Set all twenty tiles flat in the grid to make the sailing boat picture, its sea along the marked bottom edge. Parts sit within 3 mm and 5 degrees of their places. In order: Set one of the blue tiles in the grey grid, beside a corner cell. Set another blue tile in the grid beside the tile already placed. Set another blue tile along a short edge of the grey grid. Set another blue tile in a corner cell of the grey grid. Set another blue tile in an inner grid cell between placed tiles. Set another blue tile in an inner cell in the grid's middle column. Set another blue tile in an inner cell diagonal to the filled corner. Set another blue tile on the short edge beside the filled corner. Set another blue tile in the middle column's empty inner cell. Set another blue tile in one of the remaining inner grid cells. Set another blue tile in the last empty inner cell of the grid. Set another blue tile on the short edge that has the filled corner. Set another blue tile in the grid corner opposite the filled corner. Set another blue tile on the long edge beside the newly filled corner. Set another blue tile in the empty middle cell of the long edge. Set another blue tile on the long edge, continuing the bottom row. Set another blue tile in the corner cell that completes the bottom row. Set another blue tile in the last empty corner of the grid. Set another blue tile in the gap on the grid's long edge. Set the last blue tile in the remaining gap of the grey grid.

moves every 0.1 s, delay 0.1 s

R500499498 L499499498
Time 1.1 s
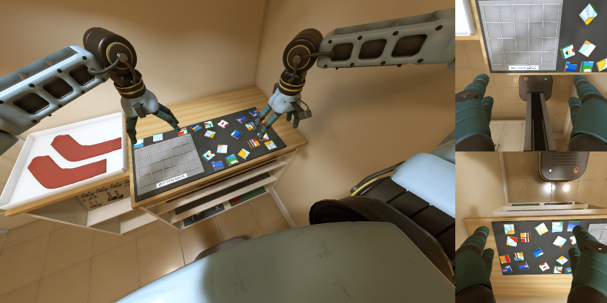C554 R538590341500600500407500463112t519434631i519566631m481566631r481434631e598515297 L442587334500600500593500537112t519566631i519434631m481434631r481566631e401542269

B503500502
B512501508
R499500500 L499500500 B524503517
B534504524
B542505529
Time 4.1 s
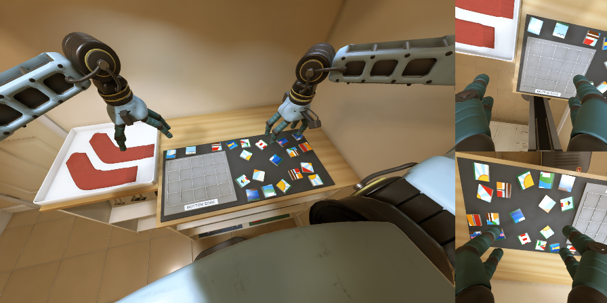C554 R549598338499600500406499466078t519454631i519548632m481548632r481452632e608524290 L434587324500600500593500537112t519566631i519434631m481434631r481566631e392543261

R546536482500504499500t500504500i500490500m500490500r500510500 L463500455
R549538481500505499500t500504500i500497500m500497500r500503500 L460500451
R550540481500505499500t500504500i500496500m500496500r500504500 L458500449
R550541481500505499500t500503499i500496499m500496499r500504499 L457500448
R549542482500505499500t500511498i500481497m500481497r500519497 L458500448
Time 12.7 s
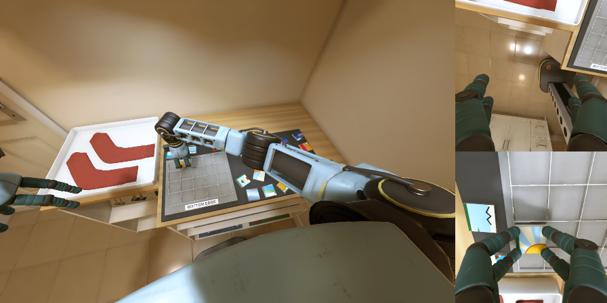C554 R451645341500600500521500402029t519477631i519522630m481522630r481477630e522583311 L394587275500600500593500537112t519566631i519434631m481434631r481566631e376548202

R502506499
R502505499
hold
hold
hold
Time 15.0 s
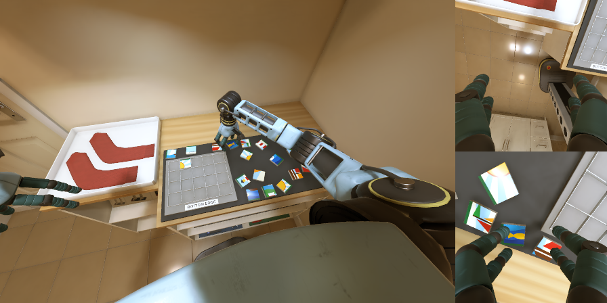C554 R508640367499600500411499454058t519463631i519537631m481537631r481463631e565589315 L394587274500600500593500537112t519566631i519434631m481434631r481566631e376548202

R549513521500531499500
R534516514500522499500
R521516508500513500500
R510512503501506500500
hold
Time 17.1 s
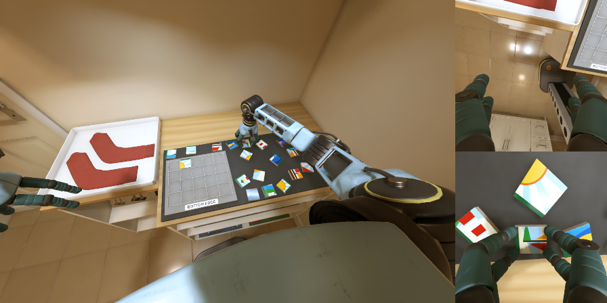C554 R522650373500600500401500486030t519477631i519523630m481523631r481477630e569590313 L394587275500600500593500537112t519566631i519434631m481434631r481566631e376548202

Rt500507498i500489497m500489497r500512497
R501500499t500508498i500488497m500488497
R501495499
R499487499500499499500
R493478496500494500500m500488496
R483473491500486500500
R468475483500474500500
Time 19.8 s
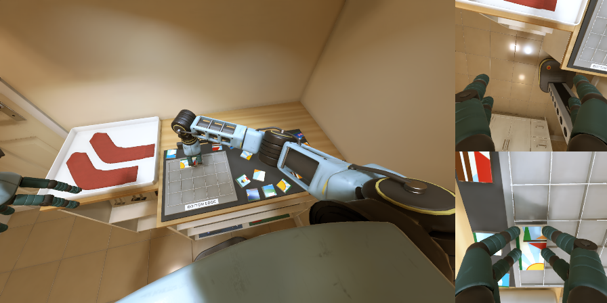C554 R464645344500600500520500402029t519478630i519523631m481523631r481478631e535587315 L394587275500600500593500537112t519566631i519434631m481434631r481566631e376548202

R502506500
R501505500
hold
hold
R501502499500500500500
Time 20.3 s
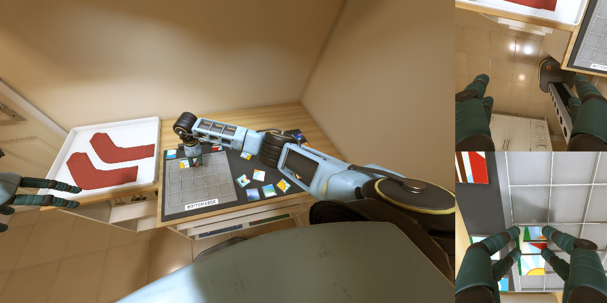C554 R463647344500600500520500402029t519477631i519522631m481522631r481477631e535587315 L394587275500600500593500537112t519566631i519434631m481434631r481566631e376548202

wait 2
R501500499t500507498
R501497499t500502499i500494498m500494498r500506498
R502491500t500493500i500506500m500506500r500494500
R506484500500501500500t500486500i500514500m500514500r500486500
R519481503500506500500t500486501i500515501m500516501r500485501
R535482506500511500500m500511500r500490500e530504504
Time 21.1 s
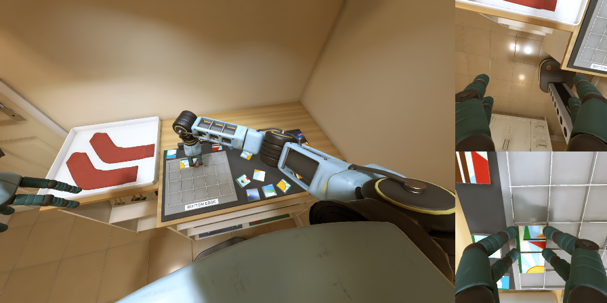C554 R466643344500600500518500402050t519466631i519532631m481532631r481467631e537586316 L394587275500600500593500537112t519566631i519434631m481434631r481566631e376548202

R552488510500518500500t500497500m500505500
R565492512500522500500
R574496514500525500500r500499500
R578498515499527500500
R580501515499527500500
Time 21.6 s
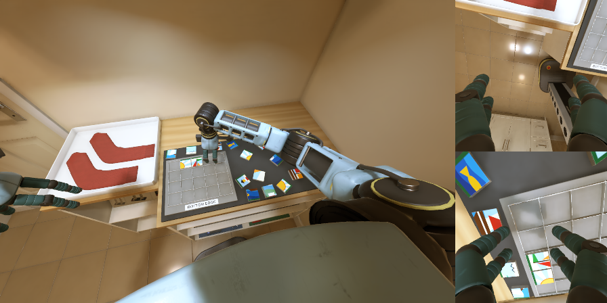C554 R488639349499600501491501400058t519463631i519537631m481537631r481463631e561589316 L394587275500600500593500537112t519566631i519434631m481434631r481566631e376548202

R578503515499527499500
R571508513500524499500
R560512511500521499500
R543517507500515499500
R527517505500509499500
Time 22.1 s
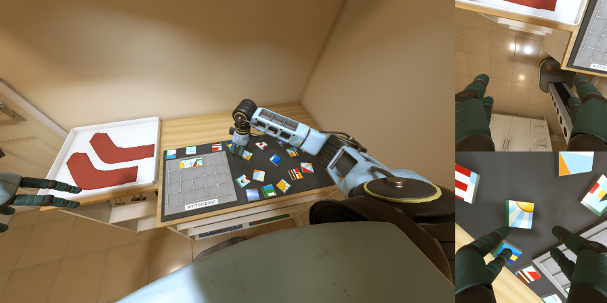C554 R517642355499600500456500410058t519463631i519537631m481537631r481463631e581587310 L394587275500600500593500537112t519566631i519434631m481434631r481566631e375548202

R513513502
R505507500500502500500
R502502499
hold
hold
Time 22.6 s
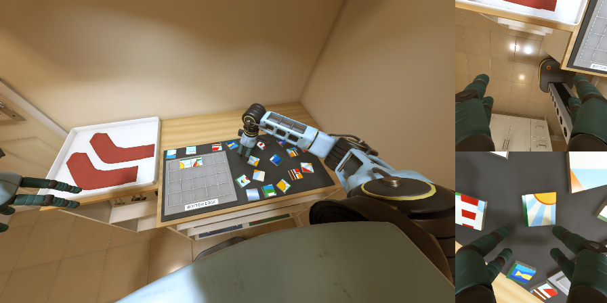C554 R522647356500600500451500413058t519463631i519537631m481537631r481463631e583588308 L394587275500600500593500537112t519566631i519434631m481434631r481566631e376548202

hold
R501492499500498500500
R501486499500495499500
R503483496500485500500
R506485493500473500500
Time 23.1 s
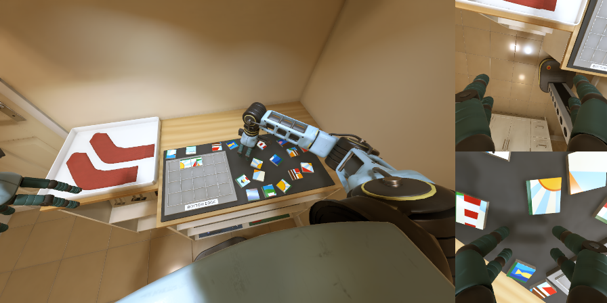C554 R522644355500600500454500411058t519463631i519537631m481537631r481463631e584586309 L394587275500600500593500537112t519566631i519434631m481434631r481566631e376548202

R510490490500460500500
R512494488500450500500
R513497486500443500500
R513499485500440500500
R514500485500439500500
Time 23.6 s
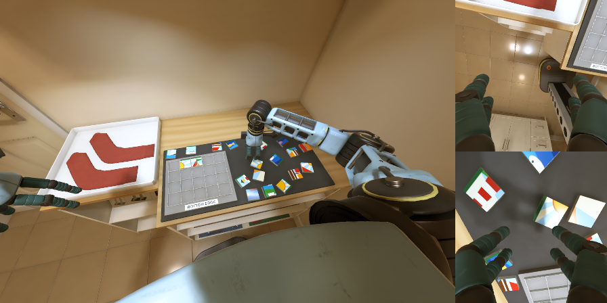C554 R526641351500600501518501402058t519463631i519537631m481537631r481463631e591581308 L394587275500600500593500537112t519566631i519434631m481434631r481566631e376548202

R513501486500439500500
R513505487499445500500
R511510489500452500500
R508514491500465500500
R505516494500477500500
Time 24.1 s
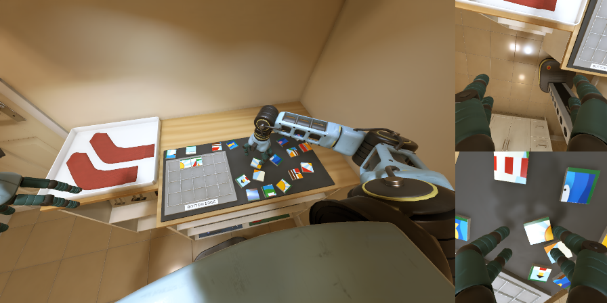C554 R531643346500600500584501445058t519463631i519537631m481537631r481463631e596577305 L394587275500600500593500537112t519566631i519434631m481434631r481566631e375548202

R503512496
hold
R501501499500499500500
hold
hold
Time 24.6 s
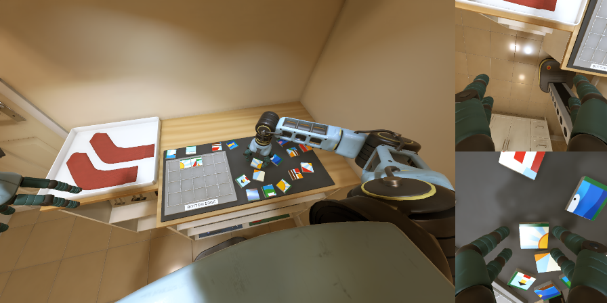C554 R532647345500600500591500458058t519463631i519537631m481537631r481463631e596578305 L394587275500600500593500537112t519566631i519434631m481434631r481566631e375548202

hold
hold
hold
R499499499
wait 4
R502504498t500505500i500495500m500495500r500505500
R504509497
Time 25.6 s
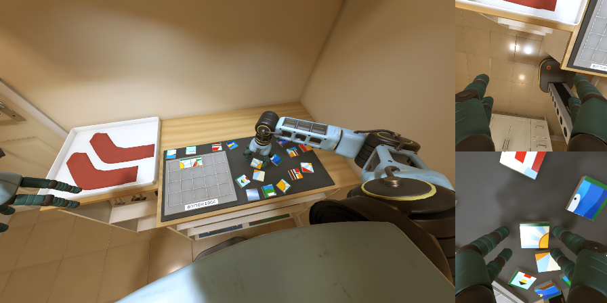C554 R532647345500600500591500458058t519463631i519537631m481537631r481463631e596578305 L394587275500600500593500537112t519566631i519434631m481434631r481566631e375548202

R504511497t500505500i500495500m500495500r500505500
R504510498t500505500i500495500m500495500r500505500
R502507498t500505500i500495500m500495500r500505500
R501504499t500505500i500495500m500495500r500505500
Rt500505500i500494500m500495500r500505500
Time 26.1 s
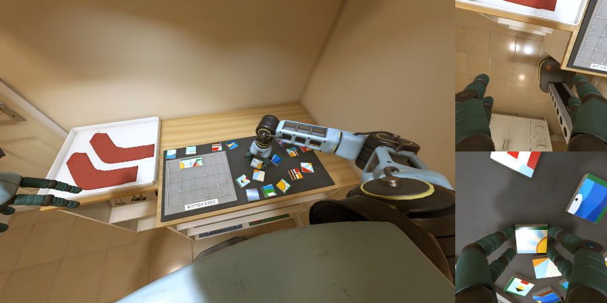C554 R533650344500600500591500458042t519471631i519530631m481530631r481470631e596578304 L394587275500600500593500537112t519566631i519434631m481434631r481566631e375548202

Rt500499500i500499500m500501500r500505500
Rt500502500i500496499m500496500r500503500
Rt500505498i500490497m500491498r500507498
Rt500506499m500490498
Rr500507498
Rt500505500i500492499m500492499r500508499
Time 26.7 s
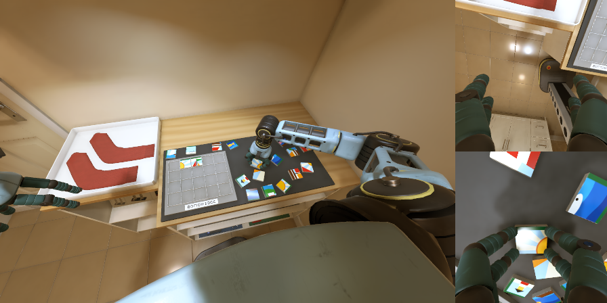C554 R533650344500600500591500458031t519476630i519523630m481524630r481476630e596578305 L394587275500600500593500537112t519566631i519434631m481434631r481566631e375548202

R501501499t500505500i500492499m500492499r500507499
R501495499t500505499i500491498m500491498r500509498
R499488499500498500500t500506498i500489497m500490497r500510497
R491478498500493500500
R480473495500486500500
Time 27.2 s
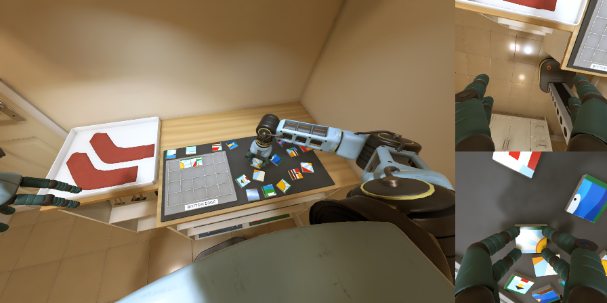C554 R532647344500600500592500460029t519477630i519522630m481523630r481478630e597577304 L394587275500600500593500537112t519566631i519434631m481434631r481566631e375548202

R463475491500475500500
R447481489500464500500
R434489487500455500500
R428494486501450500500
R425498484501448500500
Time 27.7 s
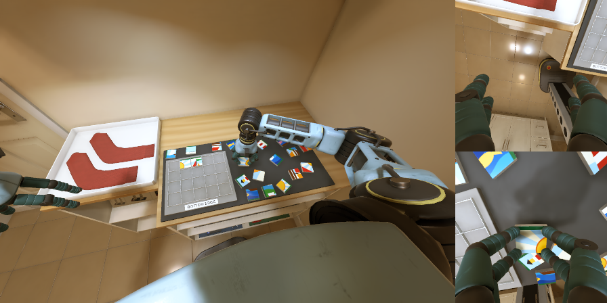C554 R510640340500600500599500512029t519477630i519522630m481523630r481478630e582582313 L394587275500600500593500537112t519566631i519434631m481434631r481566631e376548202

R425499484500448501500
R424499484500448501500
R425498484500448501500
R425499484501448501500
R425499484501448501500
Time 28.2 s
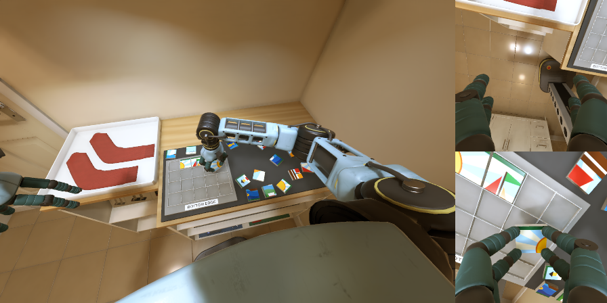C554 R478640333501600500563500578029t519477630i519522630m481523630r481478630e553584319 L394587275500600500593500537112t519566631i519434631m481434631r481566631e376548202

R425500485500448501500
R427500485500450501500
R435502486500455501500
R444505488500461502500
R459508491500471502500
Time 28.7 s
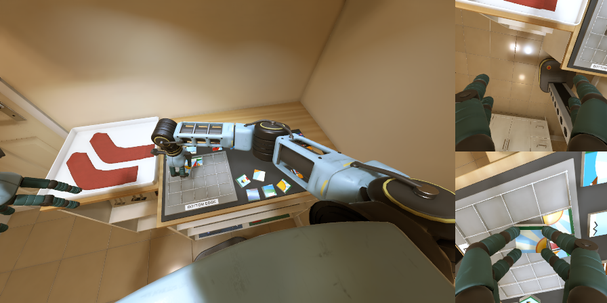C554 R449641327501600500497500600029t519477630i519522630m481523630r481478630e524578315 L394588275500600500593500537112t519566631i519434631m481434631r481566631e376548202

R473509494500480502500
R487508497
R495504499501496501500
hold
hold
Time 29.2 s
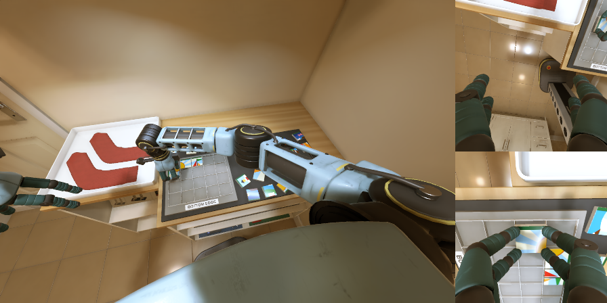C554 R441644326500600500479500598029t519477630i519522630m481523630r481478630e516577311 L394587275500600500593500537112t519566631i519434631m481434631r481566631e376548202

R502499499500500501500
hold
hold
hold
R501503499
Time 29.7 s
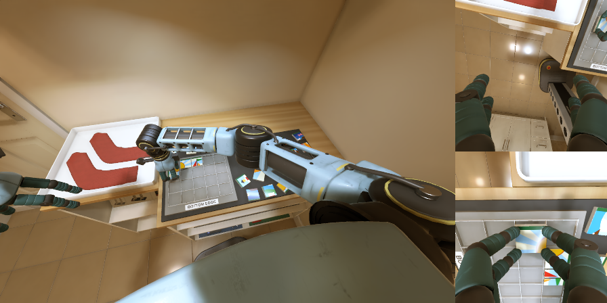C554 R441643326499600500479500598029t519477630i519522630m481523630r481478630e516577311 L394588275500600500593500537112t519566631i519434631m481434631r481566631e376548202

R501506499
R501508499
R501508499
R501506499
R502505499
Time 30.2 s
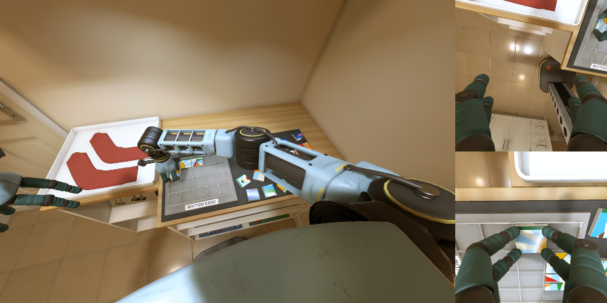C554 R441647326499600500479500598029t519477630i519522630m481523630r481478630e515578310 L394588275500600500593500537112t519566631i519434631m481434631r481566631e376548202

hold
hold
R502500500500500499500i500490497
R502497500t500501500i500495499m500496499r500504499
R503491500t500492501i500506501m500506501r500494501e501501500
R506484499500499500500t500486501i500514501m500514501r500486501e507499506
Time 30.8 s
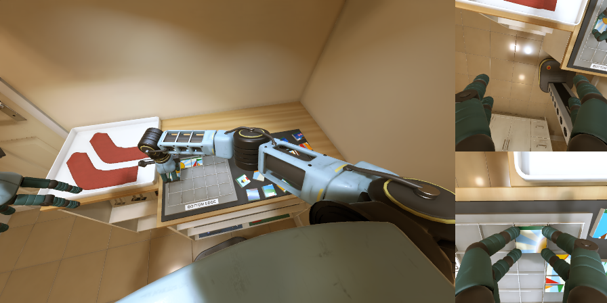C554 R441647326500600500479500598029t519477630i519522630m481523630r481477630e515578310 L394588275500600500593500537112t519566631i519434631m481434631r481566631e376548202

R519481498500497501500i500515501m500515501r500485501e523502515
R535482497500495500500t500492500m500510500r500490500
R555487497500492500500
R569492496500490500500i500502500
R578496495499488500500
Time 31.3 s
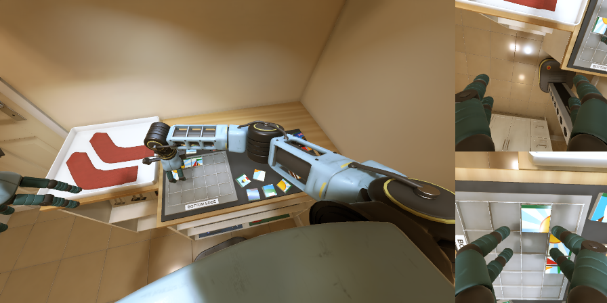C554 R453640325499600501473499596058t519463631i519537631m481537631r481463631e534580319 L394587275500600500593500537112t519566631i519434631m481434631r481566631e376548202

R582499494499487499500
R583500493499487499500
R583500494499487498500
R583501494499487498500
R582503494499488498500
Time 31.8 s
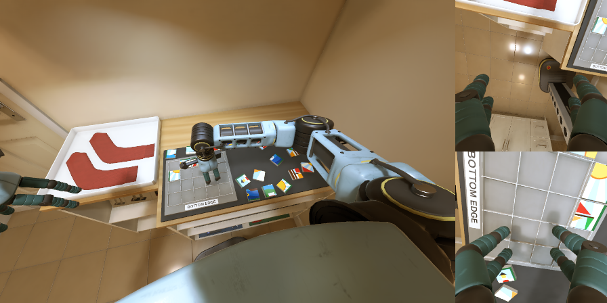C554 R487639323499600501455499589058t519463631i519537631m481537631r481463631e567578321 L394587275500600500593500537112t519566631i519434631m481434631r481566631e376548202

R574508494499489499500
R563513495499490499500
R545517496499493499500
R529518498
R515513499499498499500
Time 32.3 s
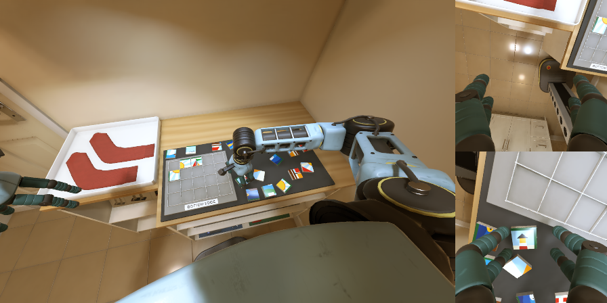C554 R513644322499600500443499582058t519463631i519537631m481537631r481463631e588573314 L394587275500600500593500537112t519566631i519434631m481434631r481566631e375548202

R506507499
R502502499
hold
hold
R500504499501500500500t500505500i500495500m500495500r500505500
R500508498
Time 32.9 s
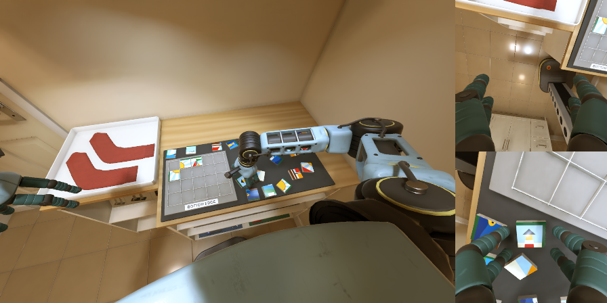C554 R516646322500600500442500581058t519463631i519537631m481537631r481463631e589573313 L394587275500600500593500537112t519566631i519434631m481434631r481566631e376548202

R499510498t500505500i500495500m500495500r500505500
R500509498t500505500i500495500m500495500r500505500
R500507499t500505500i500495500m500495500r500505500
Rt500505500i500495500m500495500r500505500
Rt500505500i500494500m500495500r500505500
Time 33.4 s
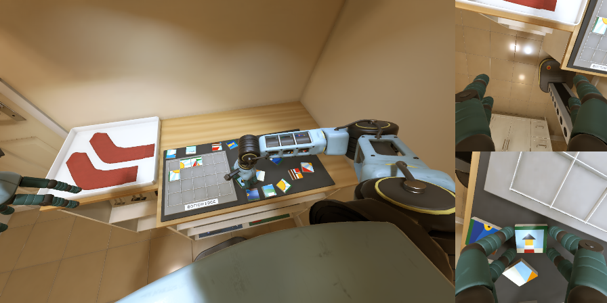C554 R515650321500600500442500581042t519471631i519530631m481530631r481471631e589575313 L394587275500600500593500537112t519566631i519434631m481434631r481566631e376548202

Rt500501500i500498500m500499500r500501500
Rt500504499i500493498m500494499r500506499
Rt500506498i500490497m500491498r500508498
Ri500491498
Rt500506499i500491498m500491498r500508498
Rt500505500i500493499m500492499r500508499
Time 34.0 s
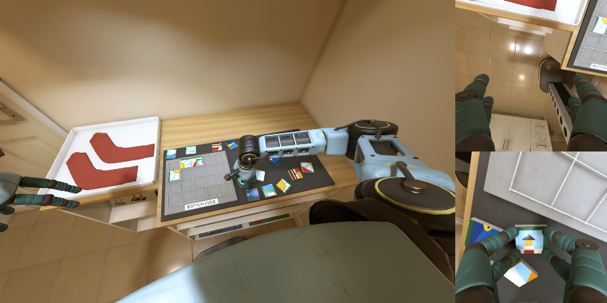C554 R515650322500600500442500581029t519477630i519522630m481522630r481477630e589575313 L394587275500600500593500537112t519566631i519434631m481434631r481566631e376548202

R501500499t500505499i500491498m500492498r500508498
R501494499t500506499i500490498m500490498r500510498
R500487500500501500500m500490497
R497477504500509500500
R492472509500519500500
R485476516500534500500
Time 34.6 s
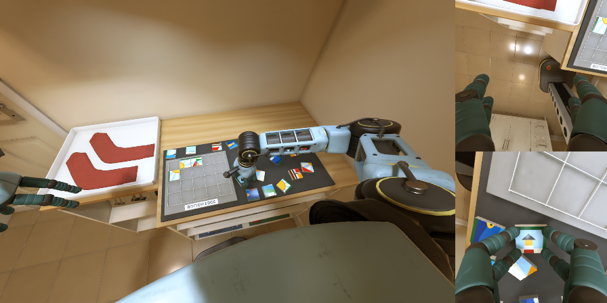C554 R514644323500600500449500586029t519477630i519522630m481522630r481477630e588573314 L394587275500600500593500537112t519566631i519434631m481434631r481566631e375548202

R478482522501547500500
R473490527501556500500
R471495529501560500500
R471498530500562501500
R471500530501563501500
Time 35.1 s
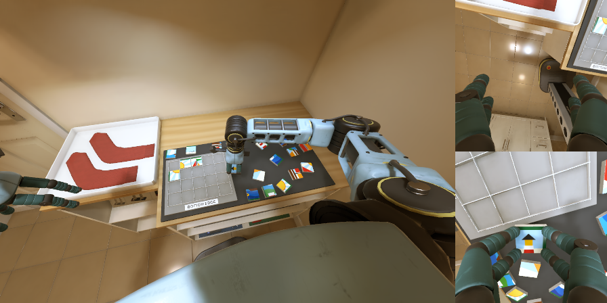C554 R503639334501600500525500597029t519477630i519522630m481522630r481477630e577576318 L394587275500600500593500537112t519566631i519434631m481434631r481566631e376548202

R471500530501563501500
R472501529501562500500
R474503527501557500500
R478506523501550500500
R484508517501537500500
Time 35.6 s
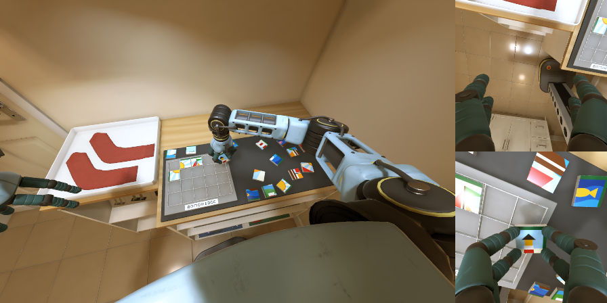C554 R491640346501600499590499543029t519477630i519522630m481522630r481477630e563581320 L394587275500600500593500537112t519566631i519434631m481434631r481566631e376548202

R489510511501525500500
R495508506501514501500
hold
hold
hold
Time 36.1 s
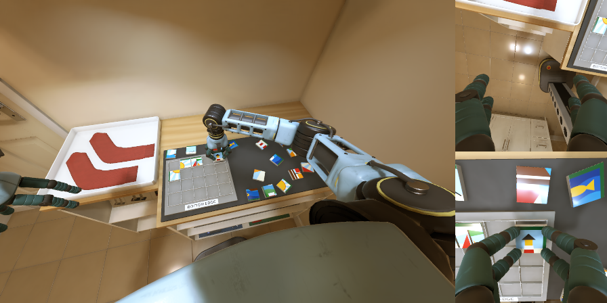C554 R488643349501600500598500521029t519477630i519522630m481522630r481477630e559582320 L394587274500600500593500537112t519566631i519434631m481434631r481566631e376548202

hold
R501503499
R501506499501499500500
R501508499
R501508499
R501506499
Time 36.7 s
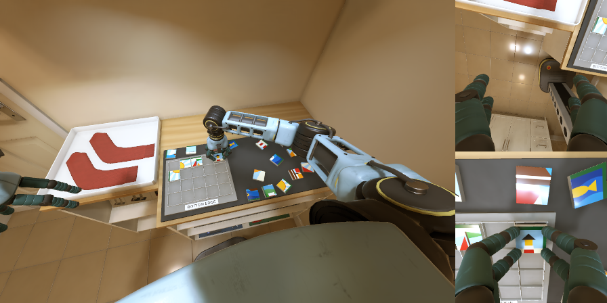C554 R488645349501600501598499521029t519477630i519522630m481522630r481477630e559583320 L394587275500600500593500537112t519566631i519434631m481434631r481566631e376548202

R501505499
hold
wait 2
R501500500t500504499i500492498m500492498r500508498
R501497500t500497500i500501500m500501500r500499500
R502491499500501500500t500489501i500511501m500511501r500489501
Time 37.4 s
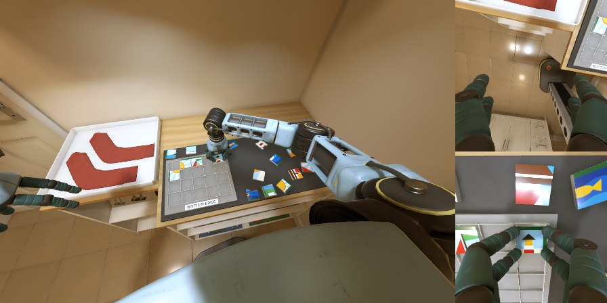C554 R488647349500600500598500521029t519477630i519522631m481522630r481477630e558583320 L394587275500600500593500537112t519566631i519434631m481434631r481566631e376548202

R506484499500503500500t500486501i500515501m500515501r500486501
R520481497500510500500e519498498
R535482495500517500500r500493500
R554488494500527500500
R568493493500533500500
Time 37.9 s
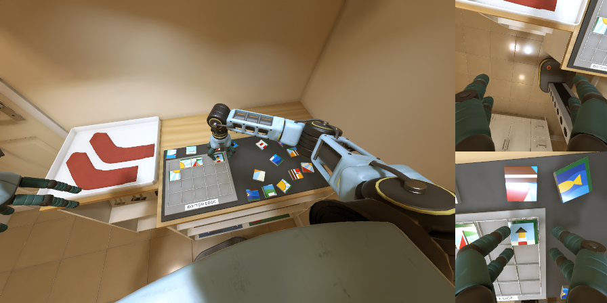C554 R496641348500600501600500508057t519464631i519536632m481536631r481464631e569582318 L394587274500600500593500537112t519566631i519434631m481434631r481566631e376548202

R577497491500538500500
R581498490500541500500
R582499490499542500500
R582499490499542499500
R582500490499542499500
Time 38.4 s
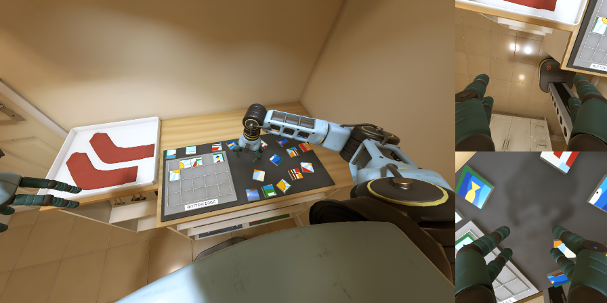C554 R527639345500600501588501453058t519463631i519537632m481537631r481463631e597574306 L394587275500600500593500537112t519566631i519434631m481434631r481566631e375548202

R583500490499542499500
R583500490499541500500
R582499490499541500500
R581499490500541499500
R579501491500540499500
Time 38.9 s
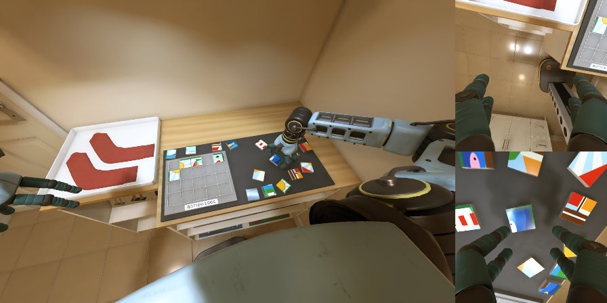C554 R562640341500600500545500411058t519463631i519537631m481537631r481463631e613552291 L394587275500600500593500537112t519566631i519434631m481434631r481566631e375548202

R572506492500536499500
R562512493500531500500
R544516494500522499500
R528517496500514499500
R514512498500507499500
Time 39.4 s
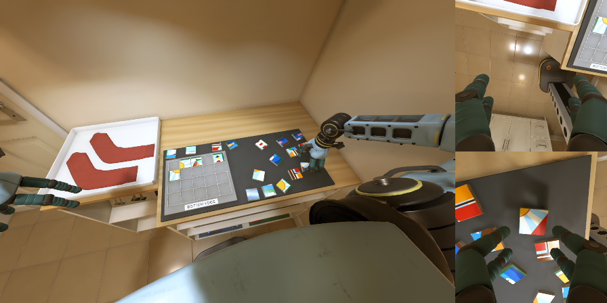C554 R589644339500600500500500400058t519463631i519537631m481537631r481463631e616542285 L394587275500600500593500537112t519566631i519434631m481434631r481566631e375548202

hold
R501502499
hold
hold
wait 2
R499504499500500501500t500505500i500495500m500495500r500505500
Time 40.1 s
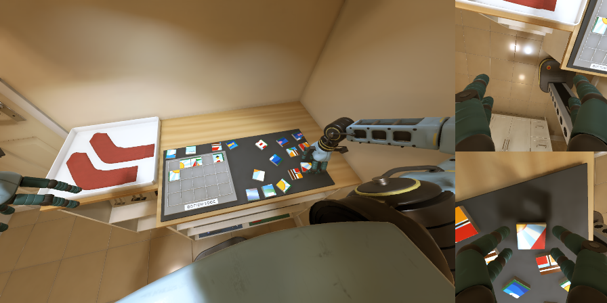C554 R591647339501600500496500400058t519463631i519537631m481537631r481463631e616543285 L394587275500600500593500537112t519566631i519434631m481434631r481566631e375548202

R499508498500501501500
R499510498t500505500m500495500r500505500
R499509499t500505500i500495500m500495500r500505500
R499506499t500505500i500495500m500495500r500505500
Rt500505500i500494500m500495500r500505500
